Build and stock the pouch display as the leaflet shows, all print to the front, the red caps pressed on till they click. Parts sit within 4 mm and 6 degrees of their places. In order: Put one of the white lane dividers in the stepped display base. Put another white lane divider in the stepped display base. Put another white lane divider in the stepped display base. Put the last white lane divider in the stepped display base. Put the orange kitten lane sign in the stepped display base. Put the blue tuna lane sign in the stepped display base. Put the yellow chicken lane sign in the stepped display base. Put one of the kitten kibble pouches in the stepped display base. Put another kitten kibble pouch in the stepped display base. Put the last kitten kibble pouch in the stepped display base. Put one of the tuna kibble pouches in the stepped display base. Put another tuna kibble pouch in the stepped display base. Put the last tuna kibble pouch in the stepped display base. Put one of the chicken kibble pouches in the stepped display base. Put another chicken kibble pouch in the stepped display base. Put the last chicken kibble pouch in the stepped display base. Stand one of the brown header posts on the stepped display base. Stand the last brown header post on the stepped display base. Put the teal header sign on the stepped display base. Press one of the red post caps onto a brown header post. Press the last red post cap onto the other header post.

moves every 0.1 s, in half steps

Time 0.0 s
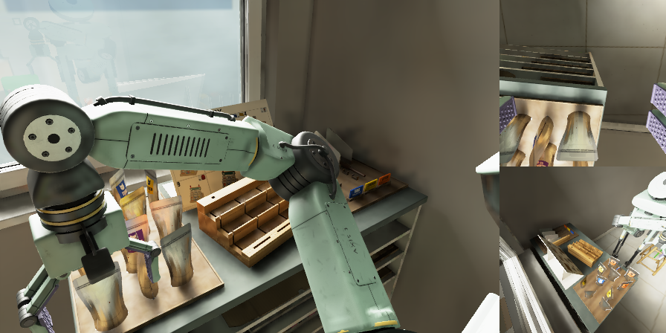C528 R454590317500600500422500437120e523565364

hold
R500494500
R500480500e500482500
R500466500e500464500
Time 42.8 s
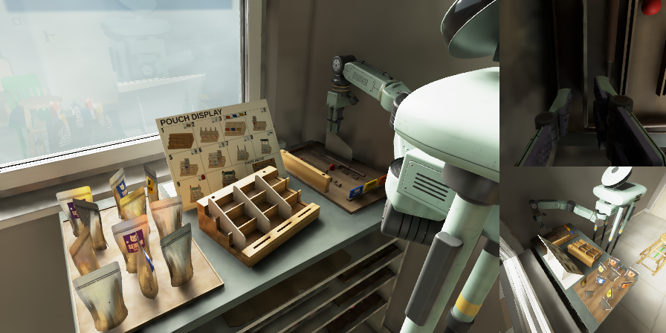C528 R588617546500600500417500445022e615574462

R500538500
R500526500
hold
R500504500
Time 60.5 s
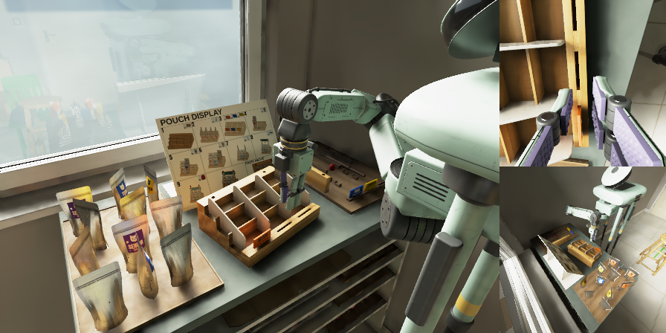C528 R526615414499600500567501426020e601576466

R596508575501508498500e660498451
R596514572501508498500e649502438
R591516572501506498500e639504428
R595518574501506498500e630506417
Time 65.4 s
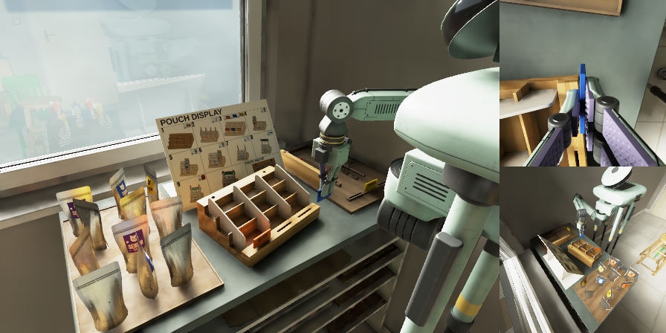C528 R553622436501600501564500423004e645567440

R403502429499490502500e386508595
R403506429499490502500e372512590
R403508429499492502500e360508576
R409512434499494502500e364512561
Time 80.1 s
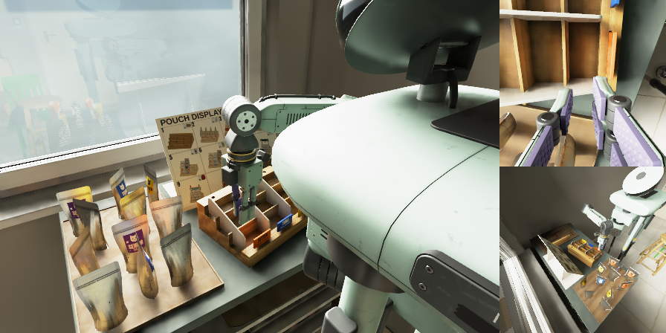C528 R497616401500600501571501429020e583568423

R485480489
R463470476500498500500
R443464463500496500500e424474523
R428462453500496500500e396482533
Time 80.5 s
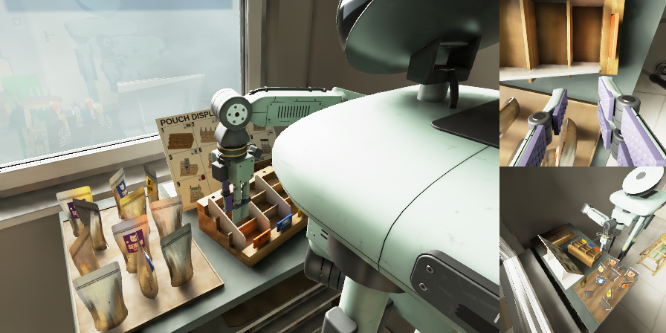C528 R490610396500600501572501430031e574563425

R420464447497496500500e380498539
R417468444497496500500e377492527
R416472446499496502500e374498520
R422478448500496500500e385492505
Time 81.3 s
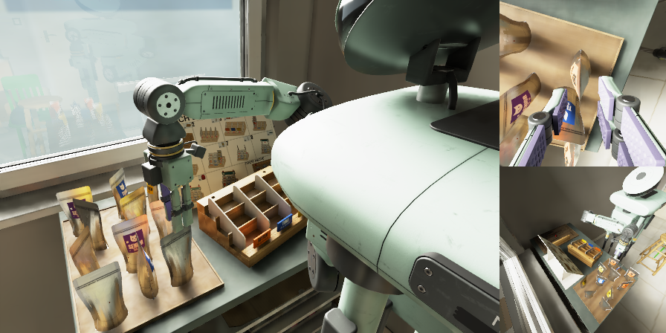C528 R462602378500600500575500433031e534560429

hold
hold
hold
hold
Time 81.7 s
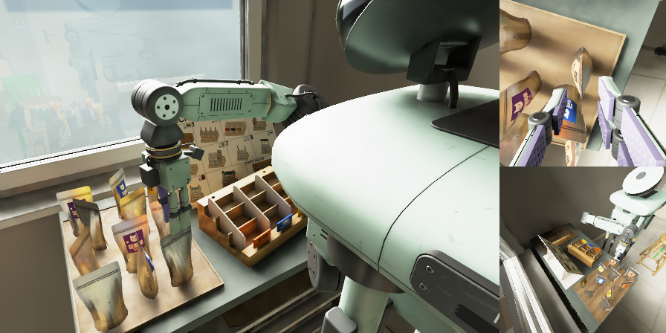C528 R462602377500600500575500433031e533561430

R502514501
R502530501
R499548502
R499558502
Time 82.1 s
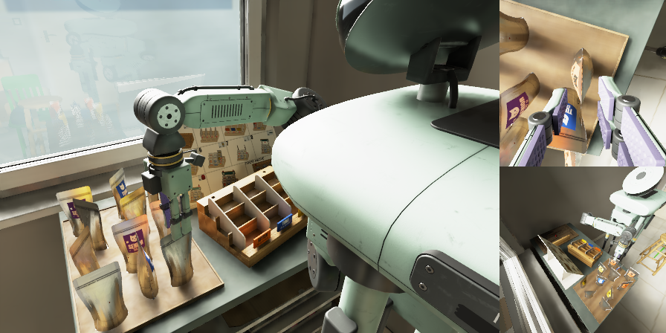C528 R462608378500600500575500433031e533564431

R500562500e497522508
R500556500e502516507
R500542500
R500528500
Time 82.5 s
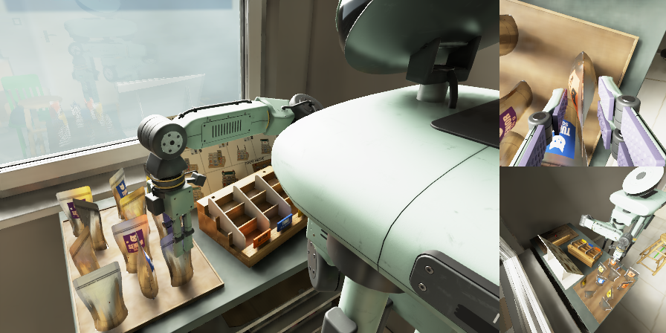C528 R462619378500600500575500433031e533568433

R500514500
hold
hold
R500500500500500500482
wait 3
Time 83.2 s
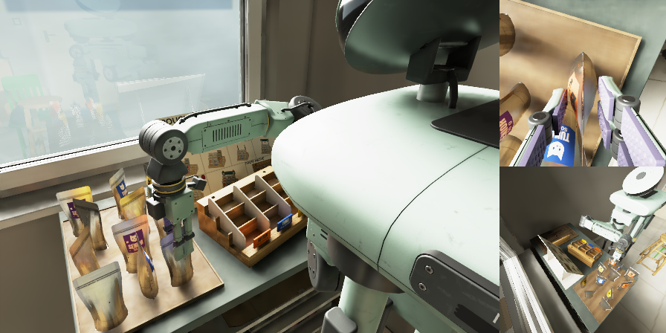C528 R462621378500600500575500433031e533569433

hold
hold
hold
hold
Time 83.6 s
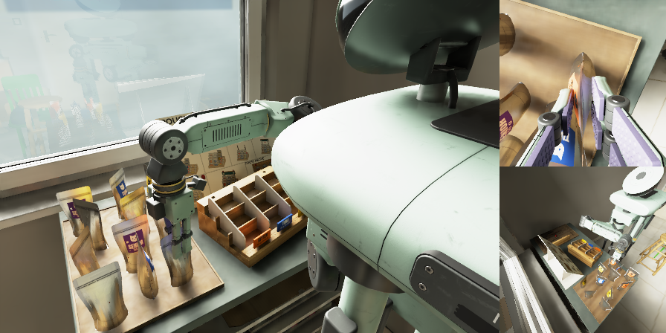C528 R462621378500600500575500433015e533569433

hold
hold
hold
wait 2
R500492500
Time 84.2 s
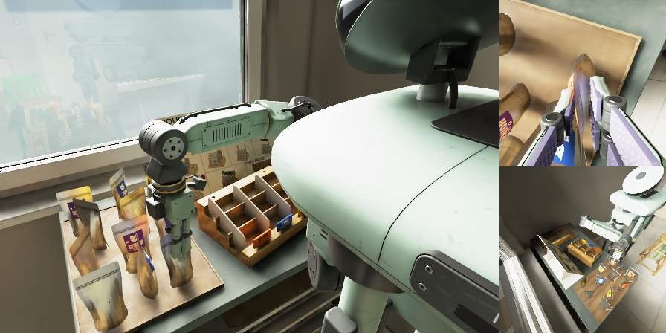C528 R462621378500600500575500433014e533569433

R500482500500502500500
R502466501500516500500
R502454501500530500500e500484493
R500452503500544500500e499488494
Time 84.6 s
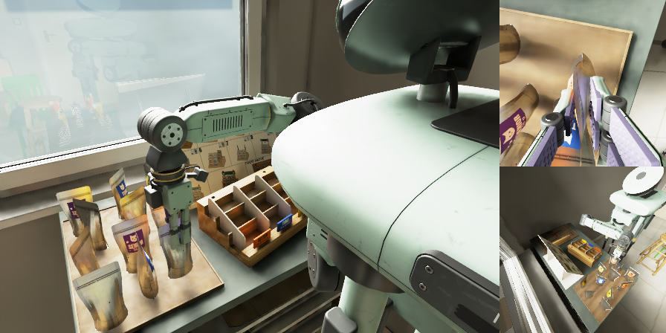C528 R462613378499600500565500424014e533566432

R502458504501550498500e503480492
R502462507501554498500e510474490
R505462506500554500500e505490496
R506462509500556500500e511490495
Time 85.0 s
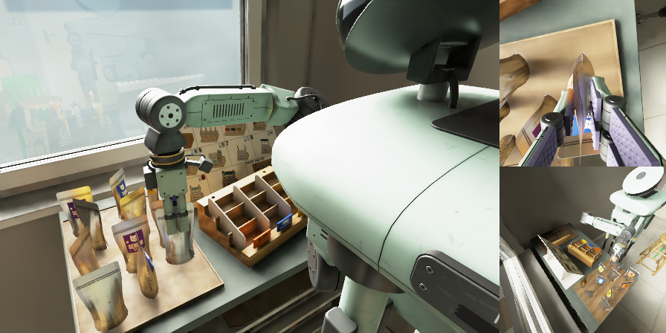C528 R463605379500600500531500405014e534563431

R506464512500554500500e516480492
R507464515500554500500e514488495
R508464516500554500500e512492497
R510466520498554499500
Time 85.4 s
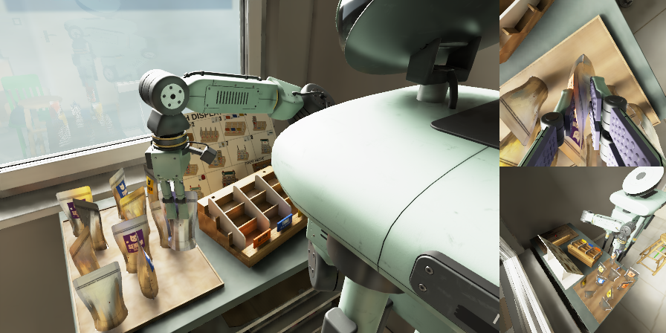C528 R464598382500600500493500400014e537561430

R511468523500554500500e522486494
R512472524500554500500e517498500
R514476525500554500500
R516478529498554499500
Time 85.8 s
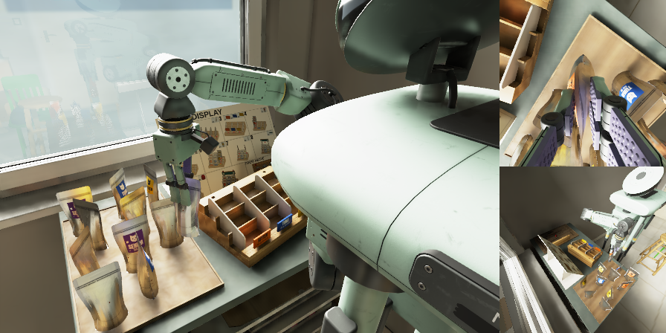C528 R467593387500600500456500410014e542558429

R516478529500554500500e530490492
R516482532500556500500e523502499
R517488535500556500500
R517490535500554500500
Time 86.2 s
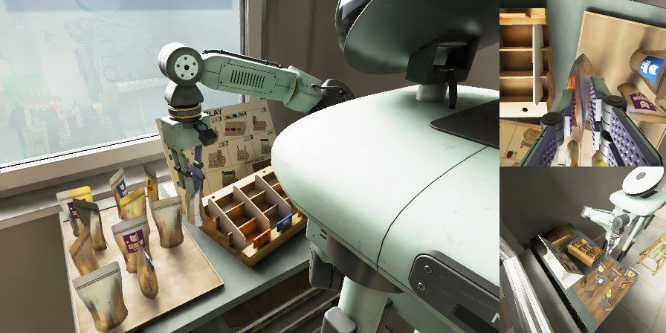C528 R470589394499600500425499434014e548557428

R518490533501552498500
R517492535501552498500e526502499
R517496535500554500500e522510504
R518498536500554500500
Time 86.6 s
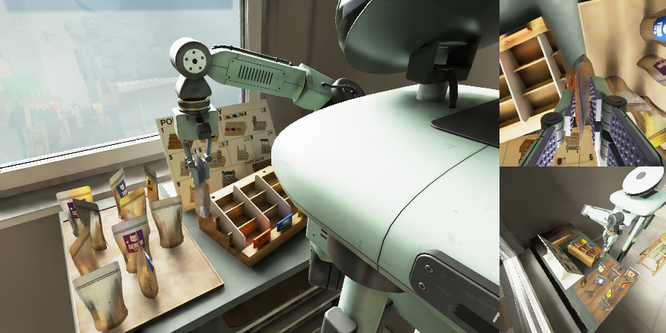C528 R473588401500600500406500467014e554557427

R518498536500554500500
R518498536500554500500e534492488
R518500536500554500500e523508499
R518500536500554500500e523508499
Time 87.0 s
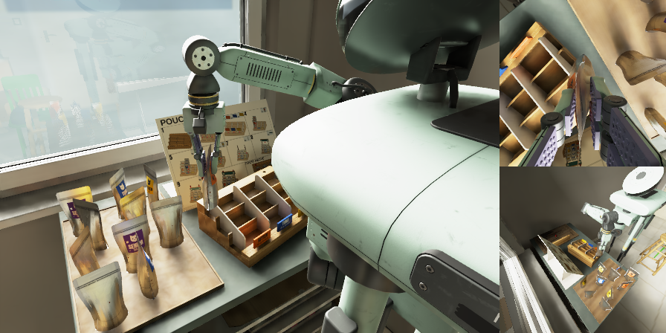C528 R477588408500600500400500505014e560556425

R518500536500556500500
R518500536500554500500e527494487
R517500535500554500500e518510499
R517502535500554500500e517510500
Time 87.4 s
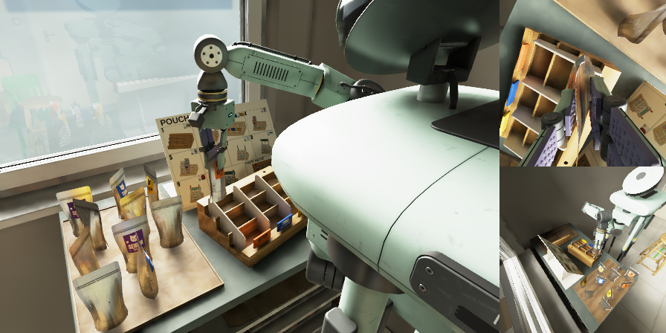C528 R481588416499600500409500542014e565557424

R517504535501552498500e521496491
R520508537501550498500e526490484
R521512540500542500500e528494486
R516518529500526500500
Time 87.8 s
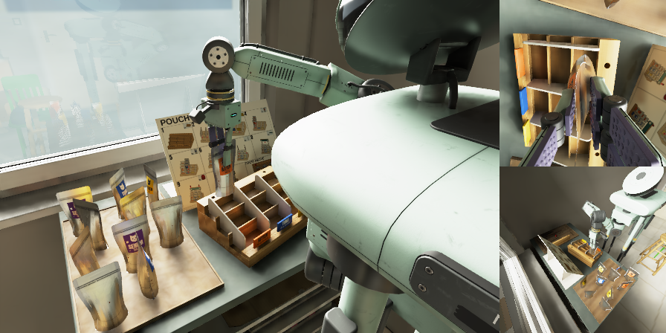C528 R484590423500600500428500569014e570556422

R507522515
R502518504
R499508502502500501500
hold
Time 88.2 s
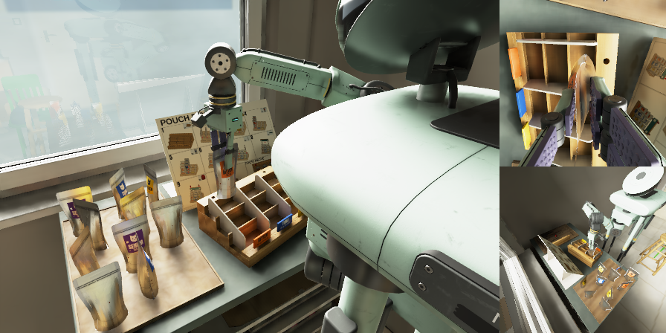C528 R485593424500600500429500571014e572557422

hold
hold
hold
R501510498498496499500
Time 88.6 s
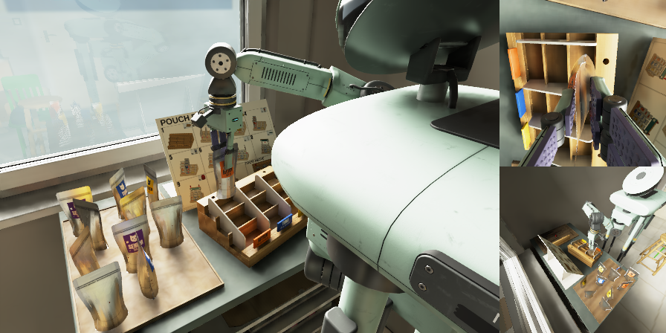C528 R485593424500600500429499571014e572557422

R503520500496492499500
R502532501496492499500
R500538500496494499500
R500538500
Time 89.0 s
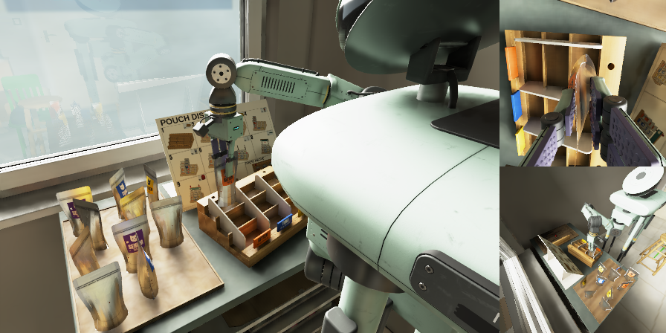C528 R485600424500600497426502567014e572561424

R500534500
R500526500
R500518500500498500517
R500508500
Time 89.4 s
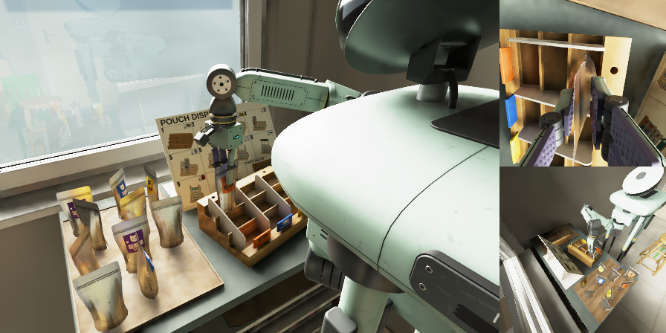C528 R485605424501600497425502566018e573563425

R500502500500500500500
hold
hold
hold
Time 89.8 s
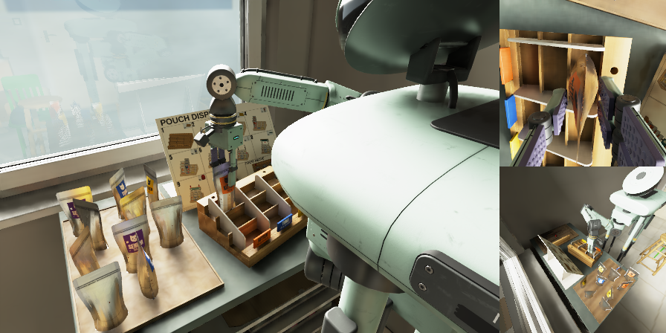C528 R485605424501600497425502567031e573564426

R500498500
R500490500502504501500
R500484500503508500500
R500482500503508500500
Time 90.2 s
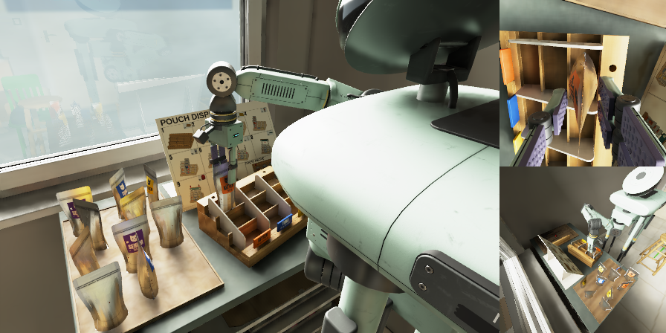C528 R485602424501600498428501569031e573562425

R500486500503506500500
R500492500
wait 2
R500500500
R500498500
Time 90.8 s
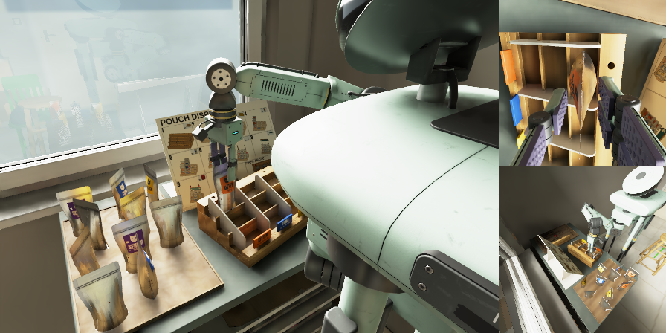C528 R485601424500600499429501571031e573561424

R500492500
R500484500
R500470500
R500454500500498500500e495478489
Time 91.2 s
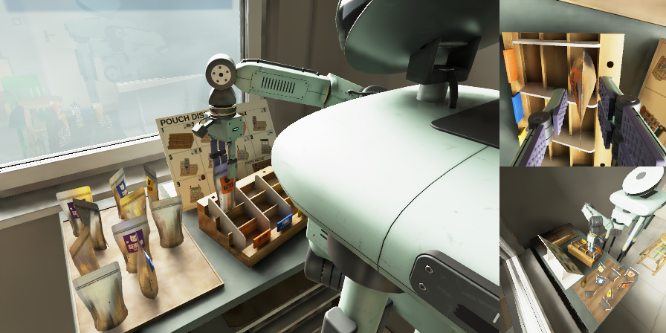C528 R485598424500600499429501571031e572560424

R496430495503480502500e488474489
R491412489506462505500
R482414474506446505500
R474428464508438503500
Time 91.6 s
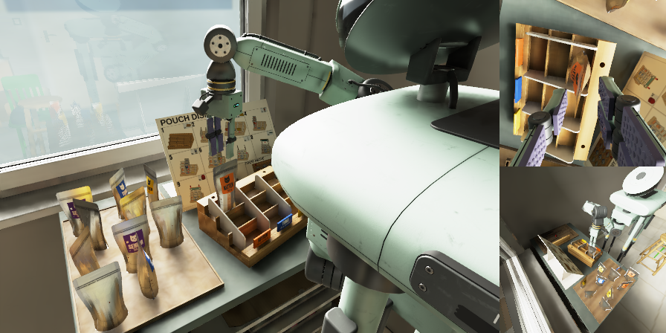C528 R484584423498600502418497557031e568555423

R464446454507432500500
R458458445506430499500
R455474440504432498500
R451482435501432498500e431496509
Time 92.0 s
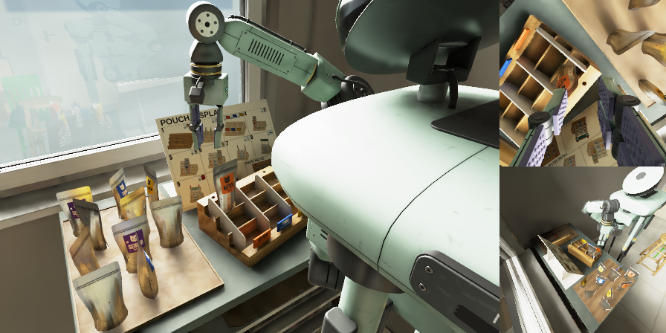C528 R475572411495600505400495507031e556554425

R449492433501434498500
R449498433501434498500
R449506433503434500500
R451510435503434500500
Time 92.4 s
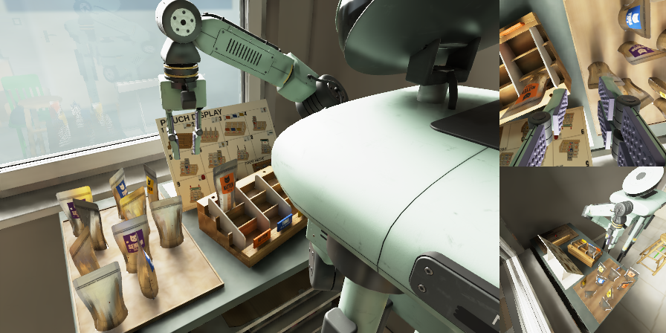C528 R465572398495600504408497461031e541555427

R451514432503432500500
R452516433501434498500
R451518435501432498500e422514495
R451520435501434498500
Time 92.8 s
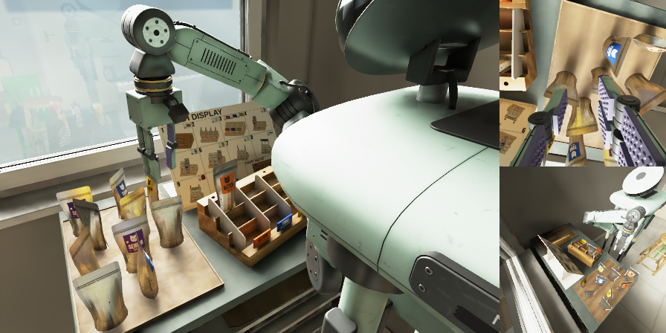C528 R456575384494600503436499423031e524558426

R451522435501434496500
R453524436501434496500
R453526436499432494500
R454528437499432494500e433508473
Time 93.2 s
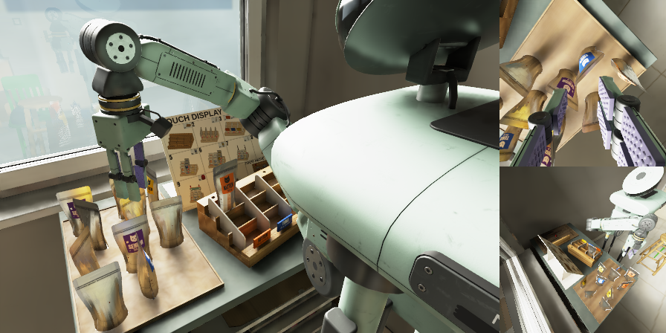C528 R447579372496600502473501404031e507562422

R456532438499434494500e445496470
R458534442500434497500e446506473
R457542444498434499500e437526474
R459550448500434500500e439538478
